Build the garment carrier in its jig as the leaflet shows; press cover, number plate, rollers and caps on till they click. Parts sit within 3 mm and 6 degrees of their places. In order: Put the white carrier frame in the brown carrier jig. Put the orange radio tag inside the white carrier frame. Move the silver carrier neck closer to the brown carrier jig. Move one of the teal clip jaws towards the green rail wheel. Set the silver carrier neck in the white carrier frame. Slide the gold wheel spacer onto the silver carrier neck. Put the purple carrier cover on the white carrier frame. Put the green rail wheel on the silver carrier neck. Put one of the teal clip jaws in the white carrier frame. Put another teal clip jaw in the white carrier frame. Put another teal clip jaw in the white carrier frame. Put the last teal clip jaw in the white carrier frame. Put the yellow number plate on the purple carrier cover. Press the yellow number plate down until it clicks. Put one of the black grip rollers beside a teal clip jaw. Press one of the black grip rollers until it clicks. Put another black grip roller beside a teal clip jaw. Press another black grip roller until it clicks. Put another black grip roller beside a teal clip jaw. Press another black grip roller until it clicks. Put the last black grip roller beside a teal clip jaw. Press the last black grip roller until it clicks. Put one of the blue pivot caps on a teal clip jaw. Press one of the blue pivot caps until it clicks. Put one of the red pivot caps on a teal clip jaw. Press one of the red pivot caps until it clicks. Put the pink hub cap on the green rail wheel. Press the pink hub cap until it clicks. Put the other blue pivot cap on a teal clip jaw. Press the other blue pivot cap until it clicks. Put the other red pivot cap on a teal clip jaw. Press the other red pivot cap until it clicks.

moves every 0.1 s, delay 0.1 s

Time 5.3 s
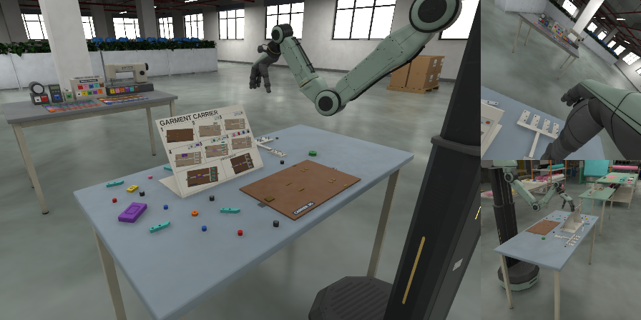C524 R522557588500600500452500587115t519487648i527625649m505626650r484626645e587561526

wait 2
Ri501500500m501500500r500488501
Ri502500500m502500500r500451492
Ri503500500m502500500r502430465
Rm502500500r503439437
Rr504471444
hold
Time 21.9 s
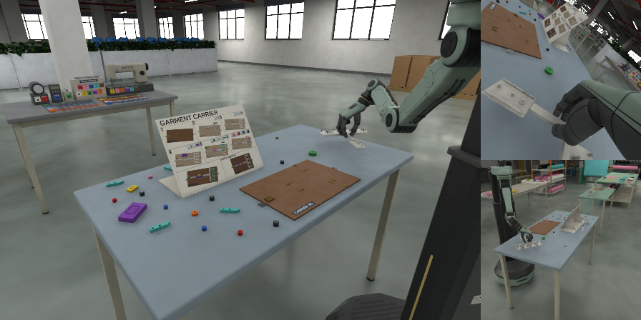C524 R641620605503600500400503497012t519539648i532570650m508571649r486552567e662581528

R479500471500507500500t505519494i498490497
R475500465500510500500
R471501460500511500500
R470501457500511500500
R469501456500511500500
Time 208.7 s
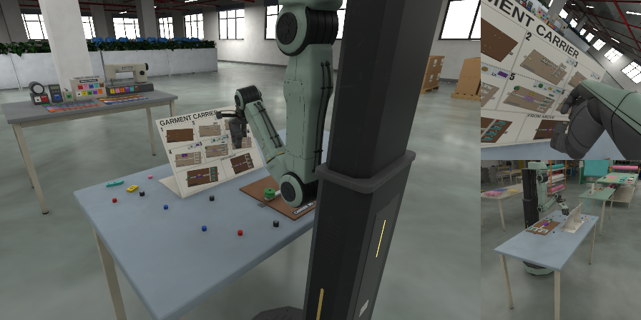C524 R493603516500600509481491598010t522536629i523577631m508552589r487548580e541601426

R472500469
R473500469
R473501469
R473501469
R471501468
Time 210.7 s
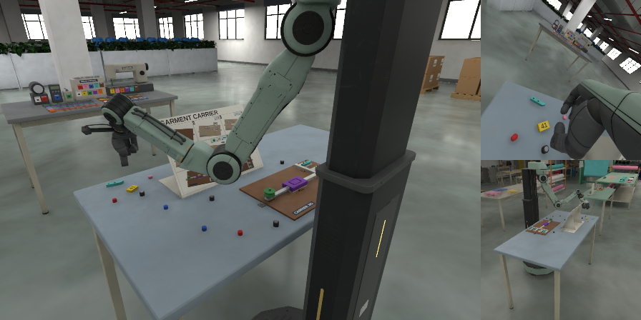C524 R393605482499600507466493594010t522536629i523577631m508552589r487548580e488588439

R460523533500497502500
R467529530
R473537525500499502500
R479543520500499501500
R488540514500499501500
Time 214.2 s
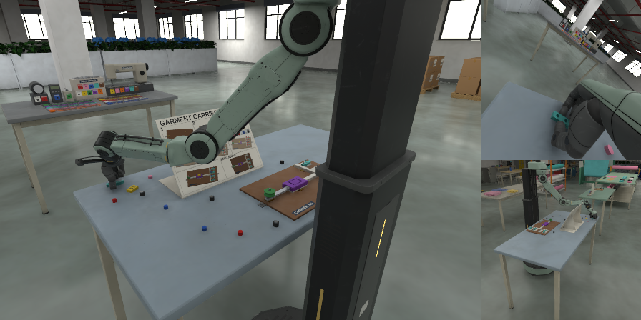C524 R372638499497600506462493592003t522538629i524570630m508552589r487548580e472576449

R500497500m500500496r500500496
R500486500t500505499i500495499m500500496r500500496
R501472502m500500496
R504455508500499500500i501494498m500500496r500500497
R509445515t501506498i501494497m500500496r500501497
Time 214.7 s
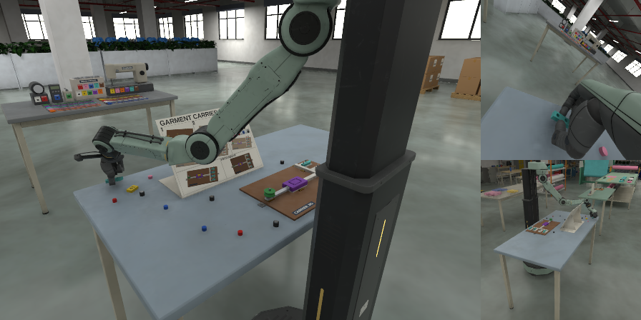C524 R372632499497600506462493592001t522540628i524569631m508552583r487548573e473577449

R516446526m500500496r500501497
R522453536500499500500
R528462544i501494497m500501497r500501497
R532471548500499500500
R535478549
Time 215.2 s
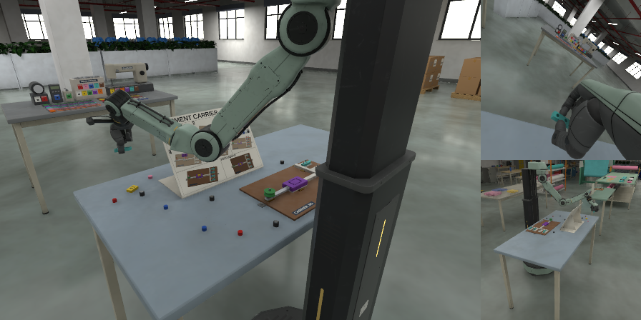C524 R382605515496600507460492592001t522540628i524568631m508552578r487549570e476577456

R538483549500499500500m500501499r500502499
R540488548
R543492547501499499500
R545496546501498499500
R546498545500498500500
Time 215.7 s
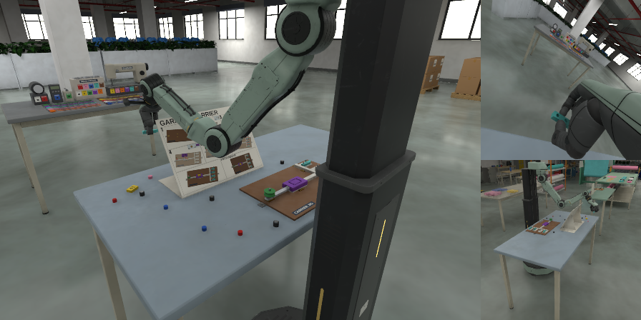C524 R403597542496600507458492591002t522540628i524568631m508554576r487552567e486580469

R547499543
R549499541501499500500
R551500539501498500500
R553500537
R554500535501499500500
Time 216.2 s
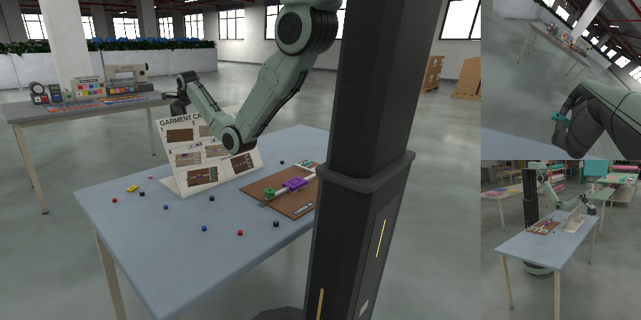C524 R430596566496600507455492589002t522540628i524568631m508554576r487552567e499582479

R555500533501498499500
R556500531500498499500
R557500528500498500500
R559500524500498500500
R561499521500498499500
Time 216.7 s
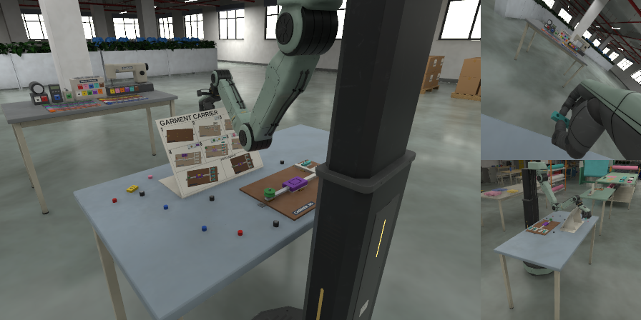C524 R461596584496600507452492587002t522540628i524568631m508554576r487552567e513582487

R562499517501498499500
R562500513500498500500
R563500507500498500500
R563500502500498499500
R563500495500498499500
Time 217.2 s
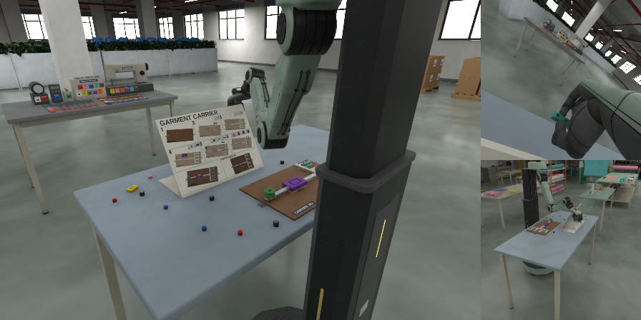C524 R496596592495600508448491585002t522540628i524568631m508554576r487552567e529583490

R563500490500498499500
R561500483499498499500
R559500477499498499500
R557500471
R554500466499499500500
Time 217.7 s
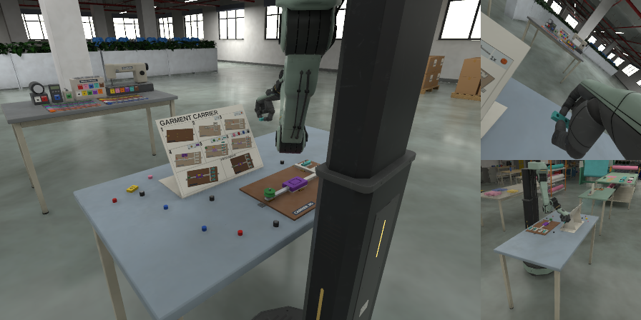C524 R530596585496600508444491583002t522540628i524568631m508554576r487552567e544586486

R550501460499498500500
R547502457499498499500
R544504454498499499500
R541507452498499499500
R538512451498499500500
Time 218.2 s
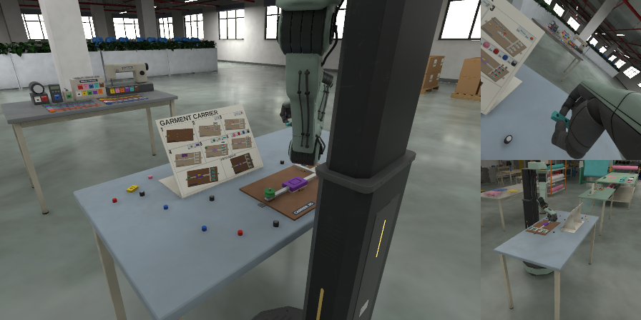C524 R558597563496600508442491581002t522540628i524568631m508554576r487552567e554591472

R536517450498499500500
R532524450
R527532453498499499500
R521543461
R515550470
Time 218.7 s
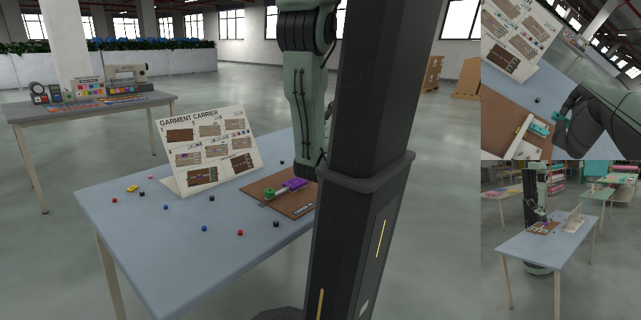C524 R577608536496600507441492580002t522540628i524568631m508554576r487552567e555597454

R509546483498499500500
R503535494
R500519499
hold
hold
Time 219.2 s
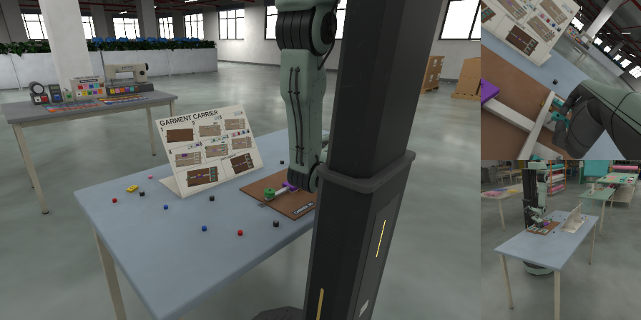C524 R582628527495600505440493579002t522540628i524568631m508554576r487552567e549599445

R500499499
hold
hold
R500501500
R500504500
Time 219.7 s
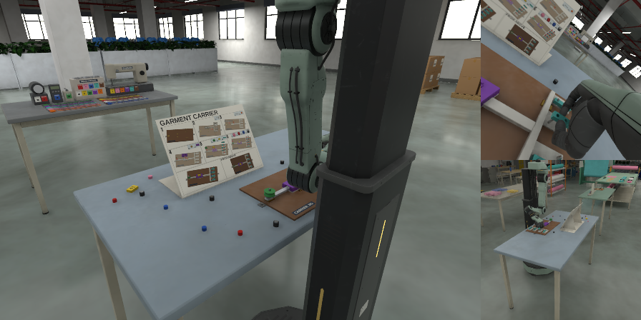C524 R582628527496600505440493580002t522540628i524568631m508554576r487552567e549599445

R500505500501501499500
R500505500
R500505500
R500506500
R500506500
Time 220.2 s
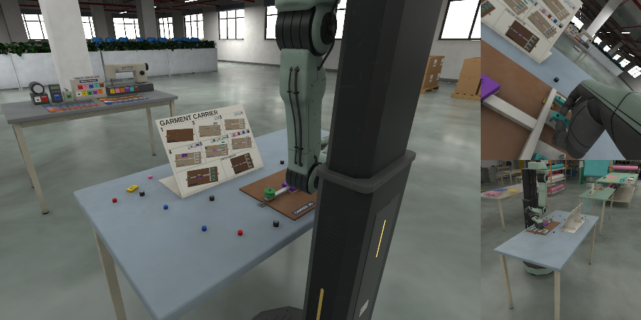C524 R582631527497600506440493580002t522540628i524568631m508554576r487552567e548600444

R500506500
R500505500
R500505500
R500505500
R500505500
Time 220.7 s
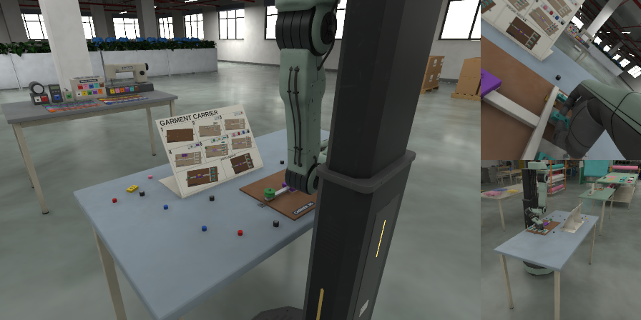C524 R582634527497600506440493580002t522540628i524568631m508554576r487552567e547600443

R500504500
hold
hold
R500500500t501503499i501496499
Rt500501500i500499500
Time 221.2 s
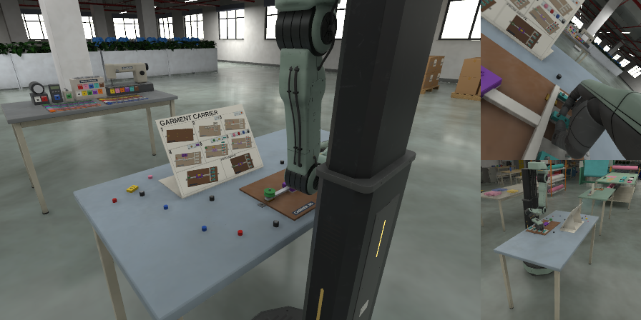C524 R582635527497600506440493580002t522540628i524568631m508554576r487552567e547600443

Rt500499500i500501500
hold
Rt500499500i500501500
R500500500t500499500i500501500
Rt500495500i499505500
R500498500t500491501i498511499m500499506r500498505
R500487500t500489502i498513499m500498509r500497508
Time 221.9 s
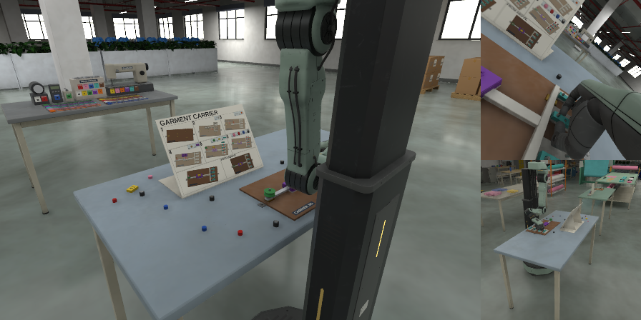C524 R582635527497600506440493580008t522536628i524573631m508554576r487552567e547600443

R497476500500501500500t500490502i499512500m500499510r500497509
R482477501498509497500t499491502i499510500m500500507r500499507
R465483502496518494500t499495499m500500505
R458486501495520494500t500498498r500500503
R461490500496519495500
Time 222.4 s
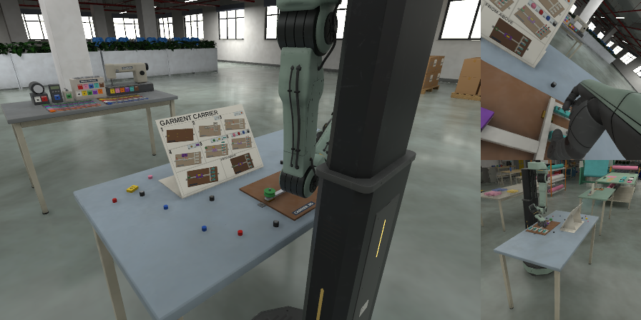C524 R572625528504600502456500590029t521522630i522589630m508552588r487549578e542601439

R466495501497518496500
R469497501497517497500
R468497500497517498500
R466496498498516499500
R466495497499516499500
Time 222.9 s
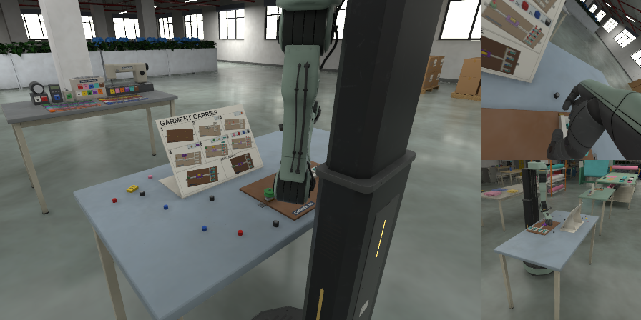C524 R553622527510599492489509599029t522523629i522590630m508552589r487548580e536601429

R467495497499517500500
R467497495501517501500
R468497494502517502500
R467496493503518503500
R467496492504517502500
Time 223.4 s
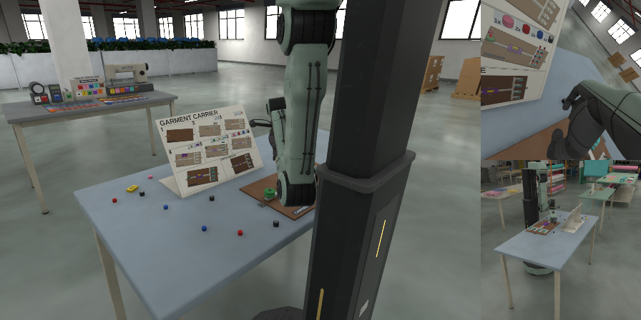C524 R535620525506599491522508597029t522523629i522590630m508552589r487548580e538600424

R467497491504515502500
R468496491504513502500
R468496490505512501500
R467495489505509500500
R466492488505503498500
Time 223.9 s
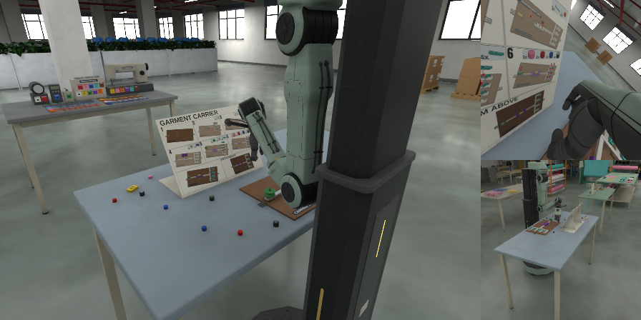C524 R517617519503600500547499588029t522523629i522590630m508552589r487548580e542600424

R465489487505499497500
R464487486505496496500
R463483485505492494500
R463480485505488493500
R460484480505486494500
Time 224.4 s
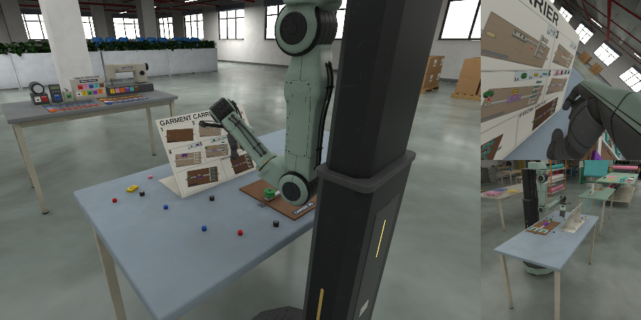C524 R497610512512599512540484590029t522523629i522590630m508552589r487548580e541601430

R455490474503484496500
R454497467500483499500
R457504461498483502500
R460508456496483504500
R463511453494483504500
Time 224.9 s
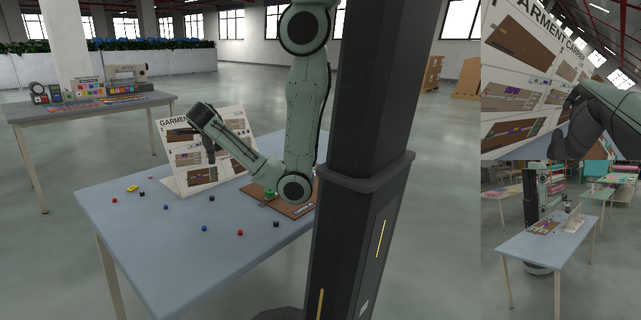C524 R473607495511597520511479597029t522523629i522590630m508552589r487548580e539601432

R465513453494484504500
R467514452493485504500
R467515451493486504500
R467516452493486504500
R464517455493488503500
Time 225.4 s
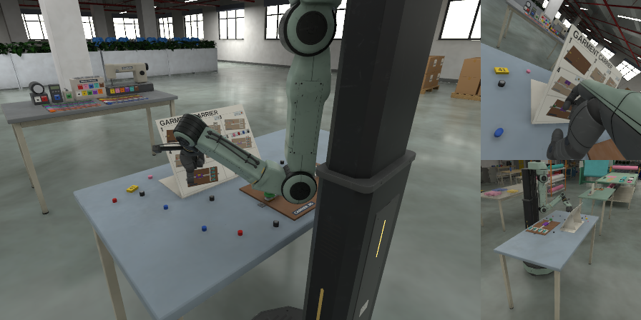C524 R454614467499599513485487598029t522523629i522590630m508552589r487548580e540601433

R460519460493492502500
R454518479494500501500
R449513507496509500500
R448508527498515499500
R451506536498518500500
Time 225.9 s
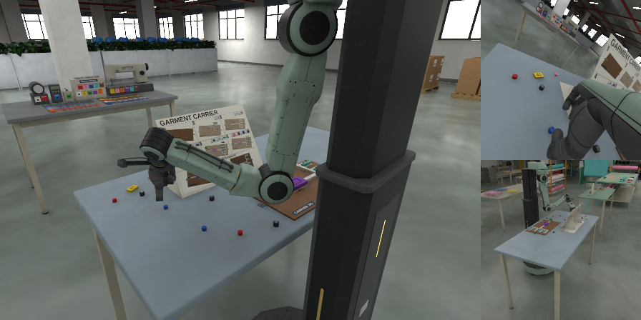C524 R429623457498600505486495599029t522523629i522590630m508552589r487548580e522600432

R456504539499519500500
R461504538500517500500
R464504536500516500500
R468505534499515500500
R472506531499513500500
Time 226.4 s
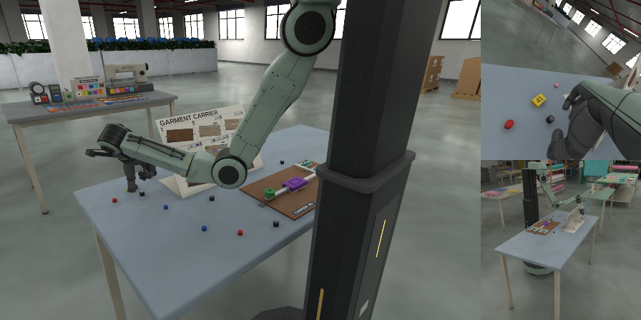C524 R407625477501600504519496598029t522523629i522590630m508552589r487548580e491590436

R474508529500512500500
R479512524500510501500
R486517518500507501500
R492514510500504501500
R497506504
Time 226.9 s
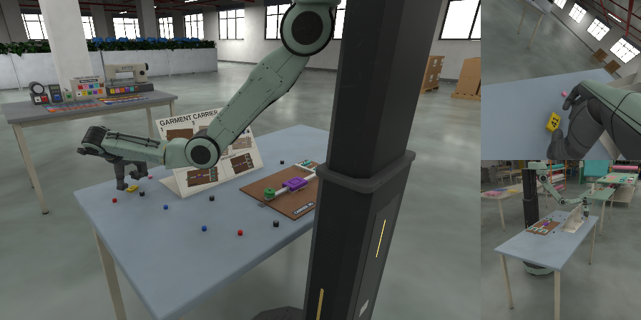C524 R395632489502600503537496593029t522523629i522590630m508552589r487548580e473578443

hold
hold
R501507501500500500500
R501514500500501500500
R501513500
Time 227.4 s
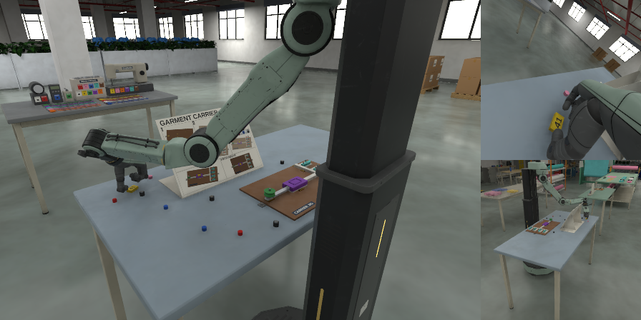C524 R395635489501600503538496592029t522523629i522590630m508552589r487548580e472577444

R501508500
R501504500
R500501500
hold
hold
hold
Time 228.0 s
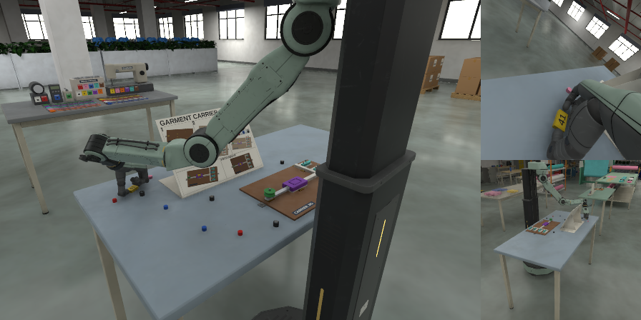C524 R395638489501600503539496592029t522523629i522590630m508552589r487548580e472577444

Rt500501500i500498500
Rt500505500i500495500
hold
Ri500495500
Rt500503500i500495500
Rt500501500i500500501
Ri500499499r500500499
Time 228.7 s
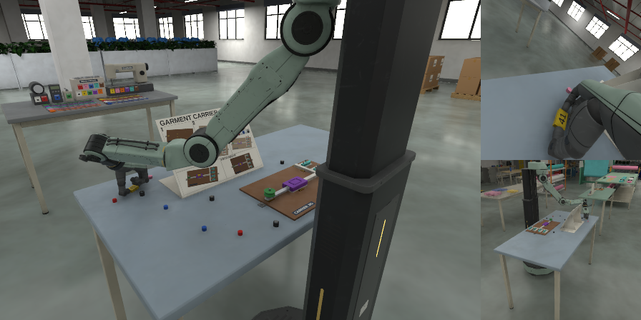C524 R395638489501600503539496592021t522527629i523583631m508552589r487548580e472577444

Rt501503499i501497498m500500497r500500497
R500498500t501504498i501494497m500500496r500500496
R500488499500499500500i501495499
R500478497500497500500t500505499i500494499m500500496r500500497
R501474488499490500500i501494499m500500496r500500497
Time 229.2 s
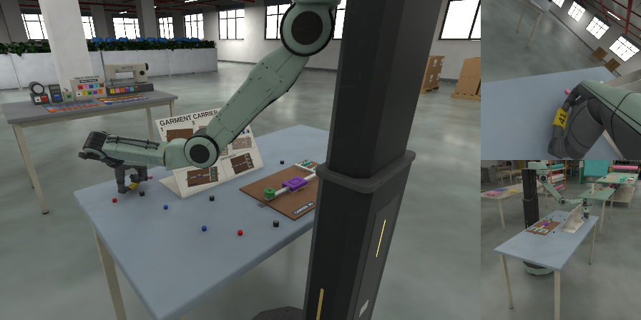C524 R395634489501600503537497593020t523528628i523583630m508552585r487548576e472577443

R502474479498483500500t500505499m500500496r500500497
R502479476498480500500m500500496r500501497
R502490478498481500500m500500496r500501497
R501498484499486500500
R500500492m500501497r500501497
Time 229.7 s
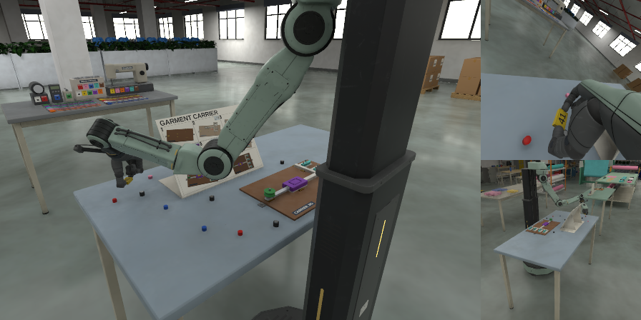C524 R396624478500600501507499600020t522529629i523583630m508552579r487549571e481584439

hold
R500501501499500500500
Rm500501499r500501498
hold
B498500499
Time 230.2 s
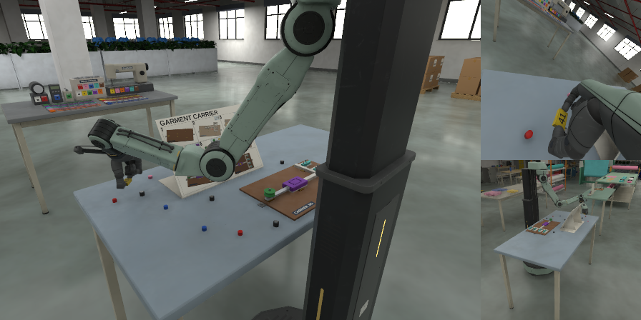C524 R396625477500600500504500600020t522529629i523583630m508554576r487551568e483585438

B492500498
B482500495
B472500491
B464500488
R502498498 B456501486
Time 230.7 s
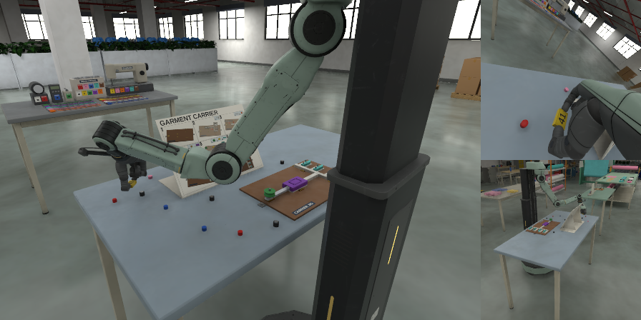C524 R403625473500600500506500600020t522529629i523583630m508554576r487551567e488585434

B450501484
B446501484
B443501484
B442501483
B442501484
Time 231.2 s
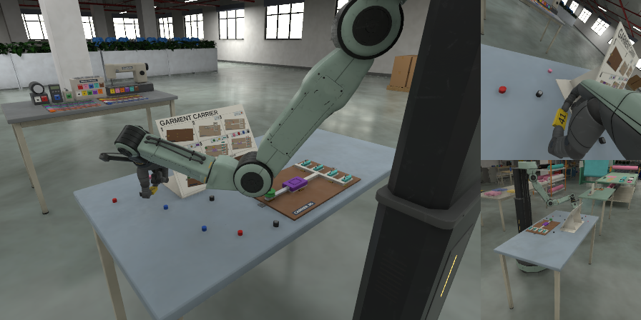C524 R426625460500600500512500599020t522529629i523583630m508554576r487551567e508585416

B445501485
B449501486
B454501487
B461501489
B469500492
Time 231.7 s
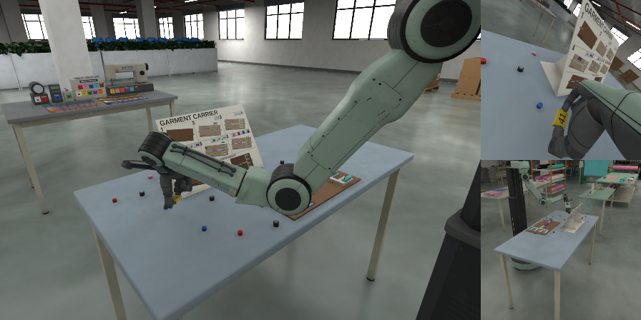C524 R448624445500600500518500598020t522529629i523583630m508554576r487551567e527585397

B478500495
B488500497
hold
hold
hold
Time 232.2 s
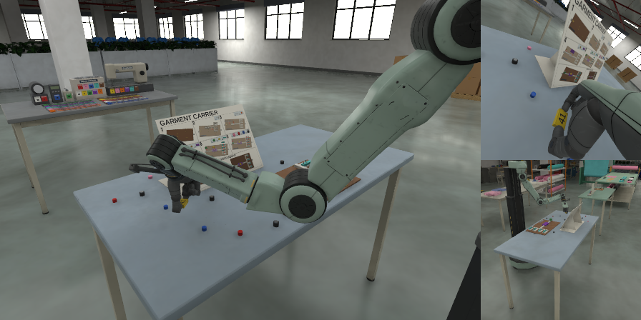C524 R454624441500600500519500598020t522529629i523583630m508554576r487551567e534585389

hold
hold
hold
hold
hold
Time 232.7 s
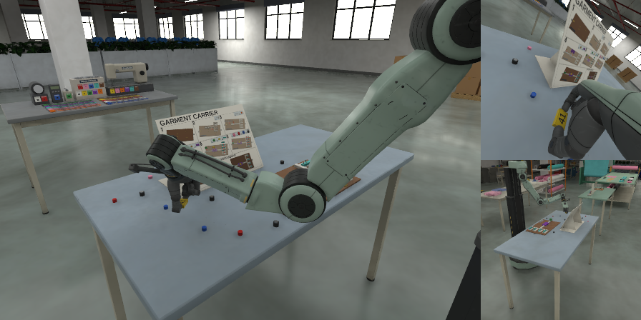C524 R453624441500600500519500598020t522529629i523583630m508554576r487551567e533585389

R512499506500502500500
R526497513500505500500
R541497520500508500500
R552499526501510500500
R556500528501511499500
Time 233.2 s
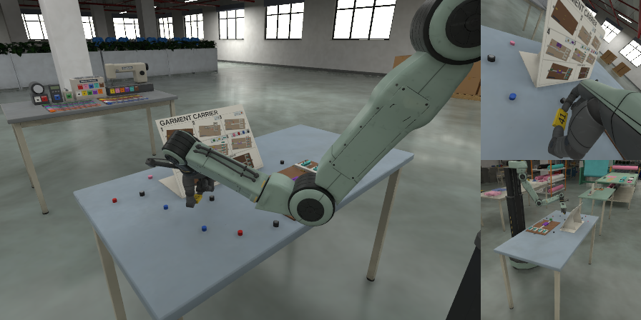C524 R467624448500600500528500596020t522529629i523583630m508554576r487551567e540589391

R556500528501512499500
R556500528501512499500
R556500528501511499500
R557500528501511499500
R556500528501511499500
